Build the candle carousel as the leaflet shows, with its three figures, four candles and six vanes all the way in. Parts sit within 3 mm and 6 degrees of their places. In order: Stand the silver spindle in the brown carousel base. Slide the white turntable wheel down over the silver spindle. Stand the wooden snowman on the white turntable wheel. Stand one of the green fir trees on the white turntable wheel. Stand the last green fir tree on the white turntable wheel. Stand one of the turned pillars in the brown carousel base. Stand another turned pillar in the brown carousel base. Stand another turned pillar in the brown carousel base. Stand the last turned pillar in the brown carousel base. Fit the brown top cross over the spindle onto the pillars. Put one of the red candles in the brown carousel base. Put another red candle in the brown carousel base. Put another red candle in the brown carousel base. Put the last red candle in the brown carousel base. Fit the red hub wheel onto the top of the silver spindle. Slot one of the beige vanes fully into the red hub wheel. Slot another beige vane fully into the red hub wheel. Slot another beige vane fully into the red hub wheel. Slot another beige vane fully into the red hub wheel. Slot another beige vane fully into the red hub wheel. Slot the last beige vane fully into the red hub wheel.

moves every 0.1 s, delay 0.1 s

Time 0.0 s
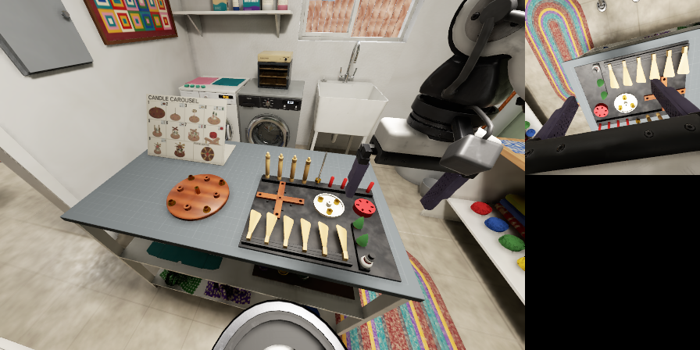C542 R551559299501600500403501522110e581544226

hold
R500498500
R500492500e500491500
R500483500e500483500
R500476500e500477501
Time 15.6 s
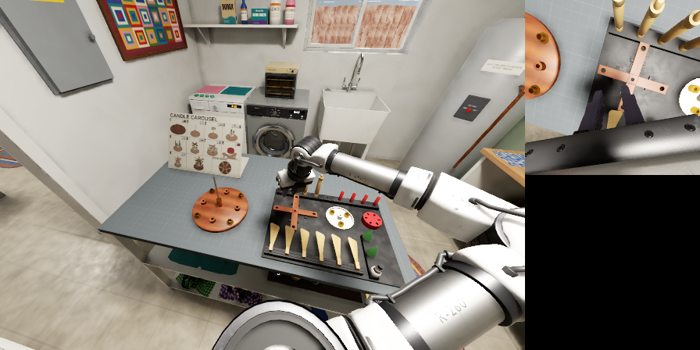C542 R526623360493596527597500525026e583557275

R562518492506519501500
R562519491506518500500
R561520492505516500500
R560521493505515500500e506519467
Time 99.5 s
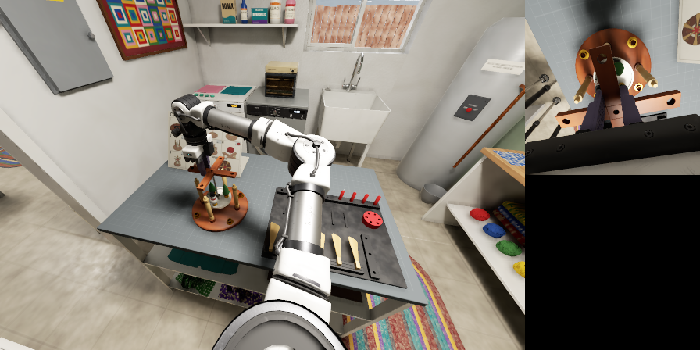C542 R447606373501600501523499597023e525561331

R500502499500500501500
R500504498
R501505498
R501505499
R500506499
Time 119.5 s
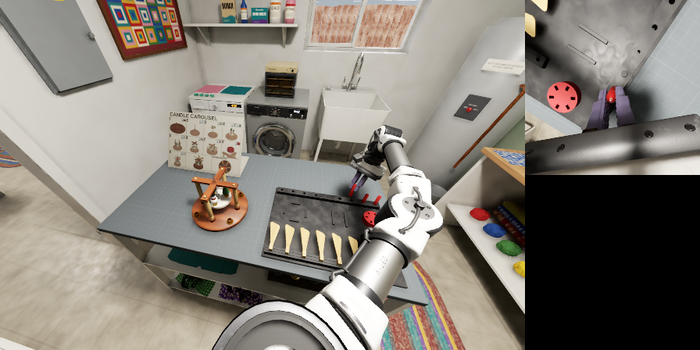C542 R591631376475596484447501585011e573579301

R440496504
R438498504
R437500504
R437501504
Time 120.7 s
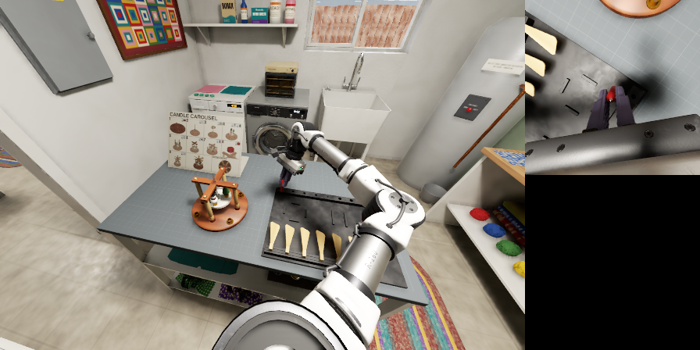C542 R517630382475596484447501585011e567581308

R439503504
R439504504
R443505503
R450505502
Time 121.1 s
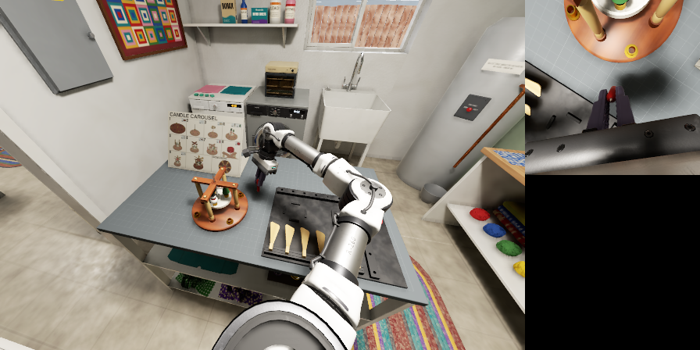C542 R491631384475596484447501585011e556582318

R463505502
R476505501
R489503501
hold
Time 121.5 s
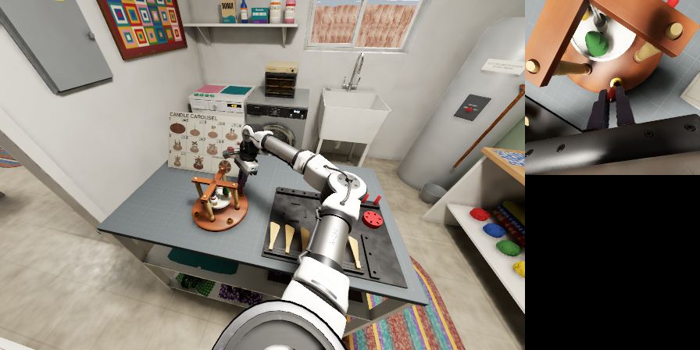C542 R475634384475596484447501585011e547583324

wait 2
R500500500
hold
R500502500
R500504500
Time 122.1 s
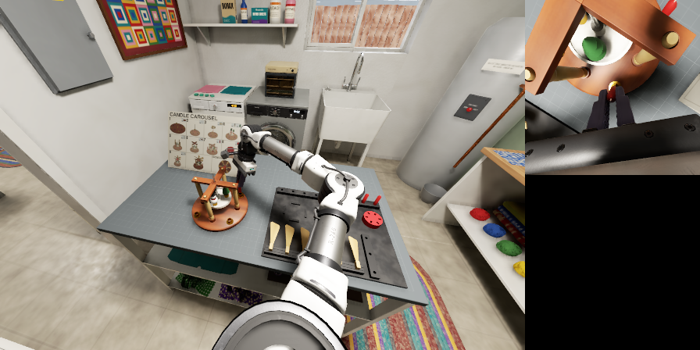C542 R474634385475596484447500585011e546583325

R500506501
R500506501501499499500
R500506500
R500505500
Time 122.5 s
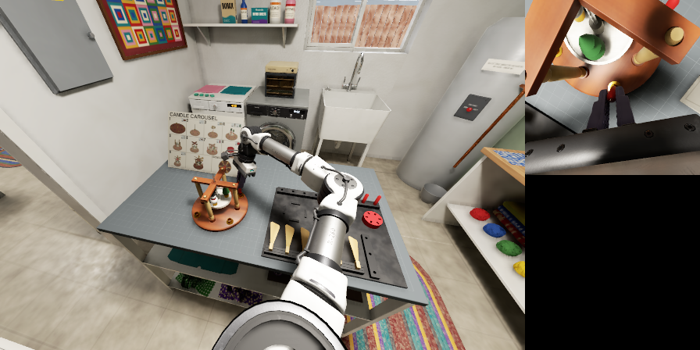C542 R474636385476596484447500584011e546584325

R501505500
R500506500
R500506500
R500506500
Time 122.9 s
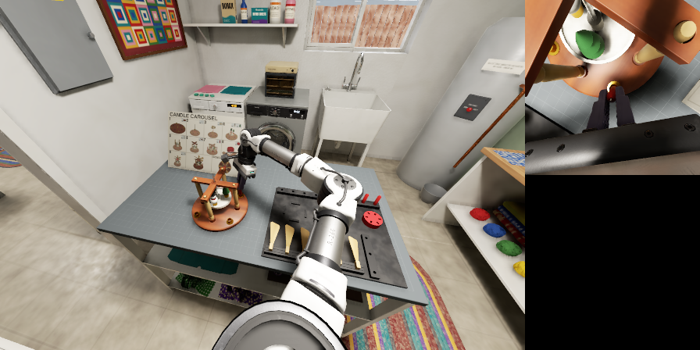C542 R474638385476596485446500584011e546585325

R500505500
R500505500
R500503500
R500501500500500500516
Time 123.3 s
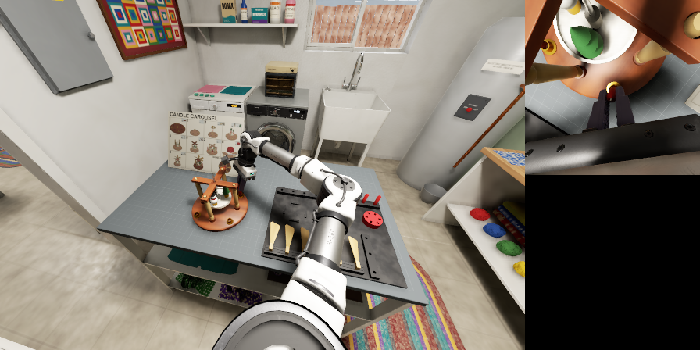C542 R474640385476596484446500584011e546586325

R500500500
hold
hold
hold
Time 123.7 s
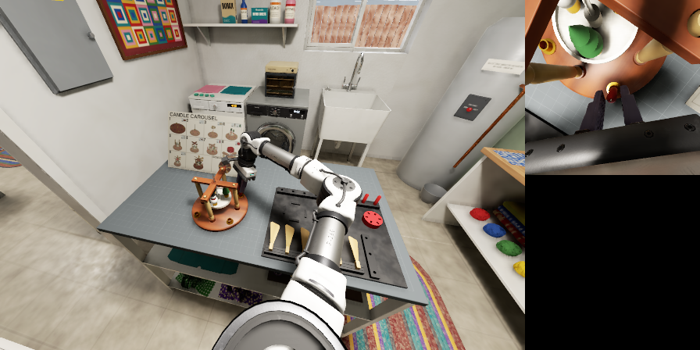C542 R474641385476596484446500584027e546586325

hold
R503489502
R506477504
R510469505500502500500
R514470504499504500500
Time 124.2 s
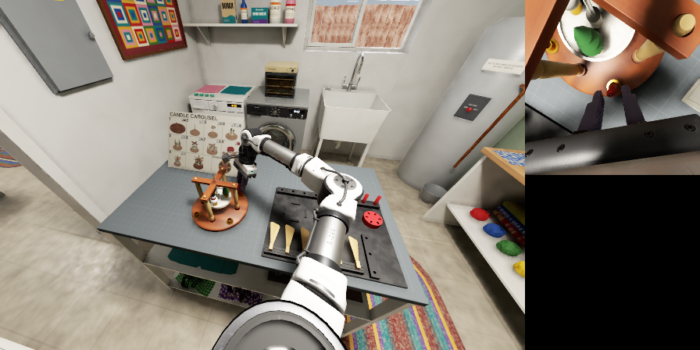C542 R475636386476596485446500584027e546584324

R527475503500507500500
R539482501500509500500
R552489498500511500500
R559495496500513500500
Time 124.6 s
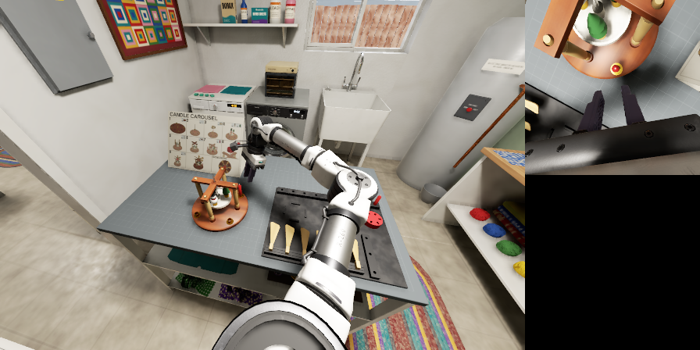C542 R486626387475596487454500589027e552578321

R563498495500514501500
R564500495499515501500
R564501495499515500500
R563501495500515500500
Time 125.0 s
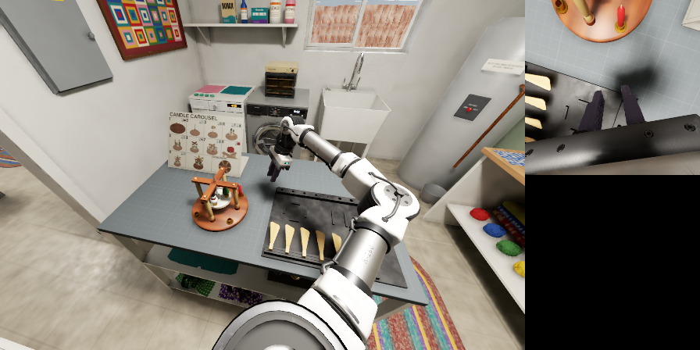C542 R511624385472596492472500596027e567578308

R563501495500516500500
R564501495500516500500
R564502495500516499500
R564502495500516499500
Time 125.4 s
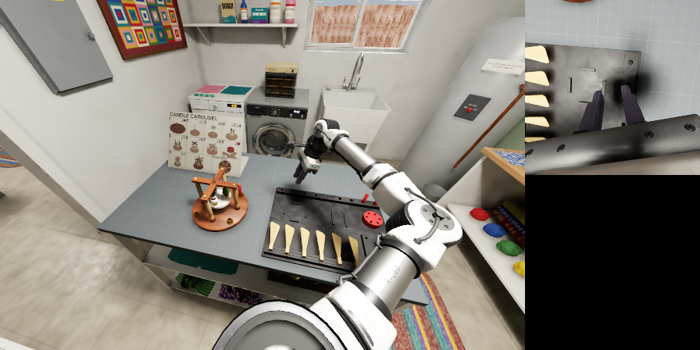C542 R538625382470595498495500600027e577579296

R564501495500516500500
R564501495500515500500
R564502495500515500500
R564503495500515500500
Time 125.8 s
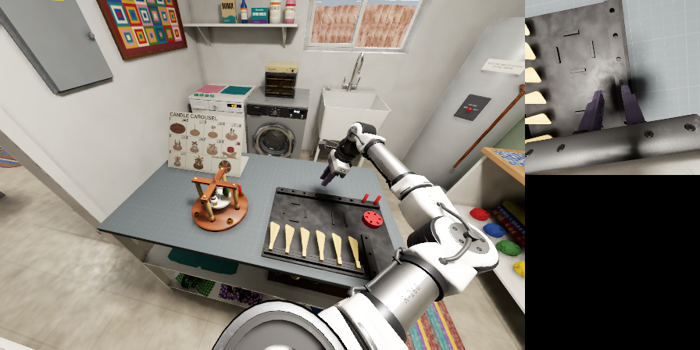C542 R564625380471595505518500598027e582579287

R564503494500514500500
R563504493500512499500
R559506492500511499500
R553508491500509499500
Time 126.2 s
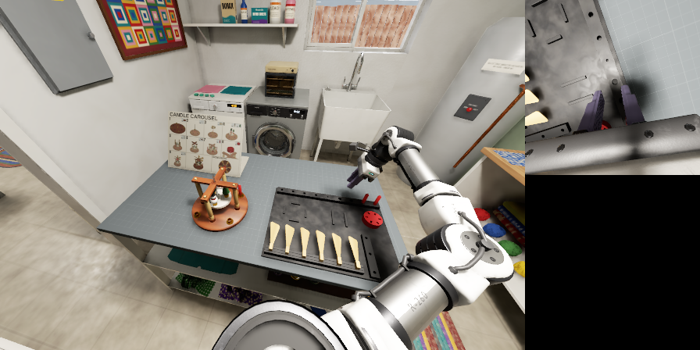C542 R591627377472595511537500593027e583579284

R539509492500507499500
R525508493500504499500
R511505496
hold
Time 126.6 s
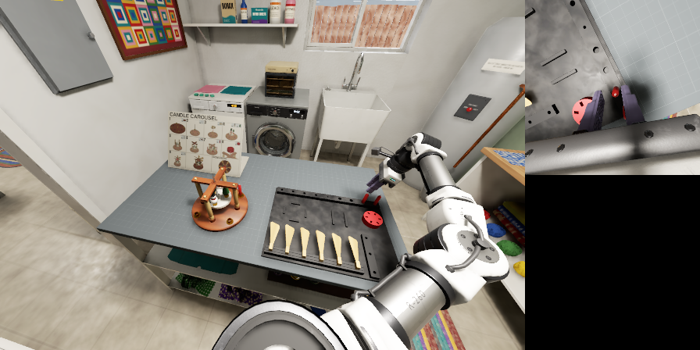C542 R608630373473595514546500589027e583580284

hold
hold
R500509501
R501518501
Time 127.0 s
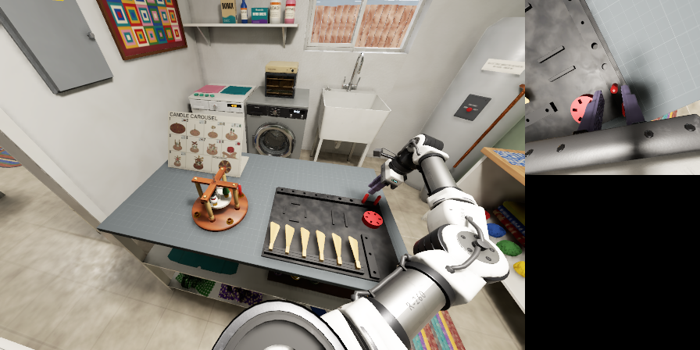C542 R608630373474596514546500589027e583580284

R500525501499501500500
R500526500
R500522500500500500500
R500517500
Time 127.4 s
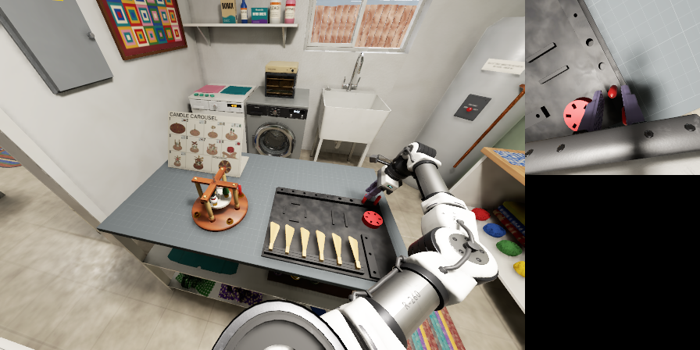C542 R609639373474596513547501588027e583585285

R500508500
hold
R500500500
R500500500500500500473
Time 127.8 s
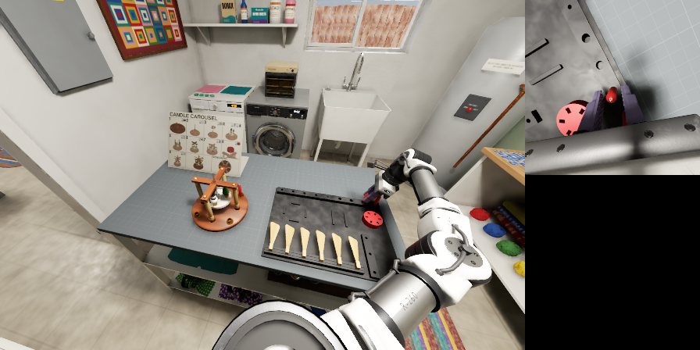C542 R609644373474596513547500588027e583587285

hold
hold
hold
hold
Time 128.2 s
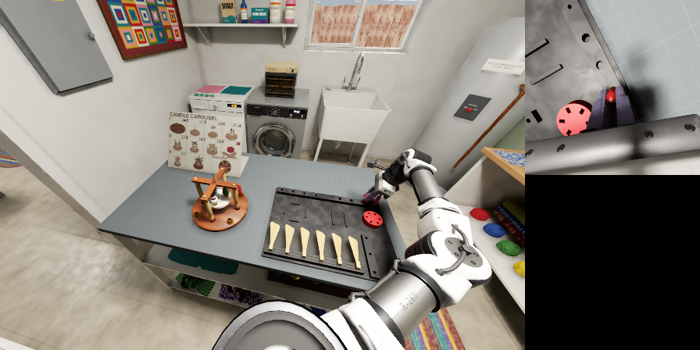C542 R609644373474596513547500588011e583587285

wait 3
R500492500
R500483500
R498476500500501500500
R495475499
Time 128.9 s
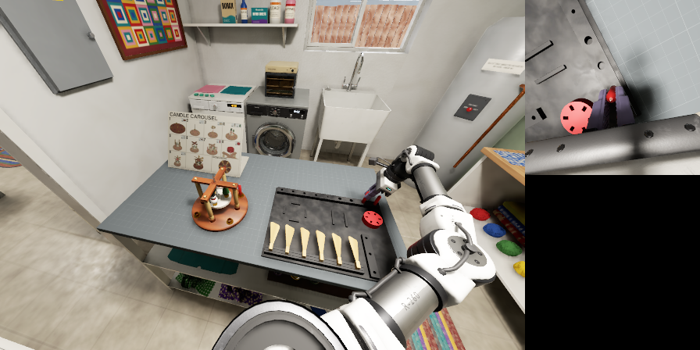C542 R609639373474596513547500588011e583585284

R483477497500502500500
R470481495500504501500
R454487493500505501500
R443493491500506501500
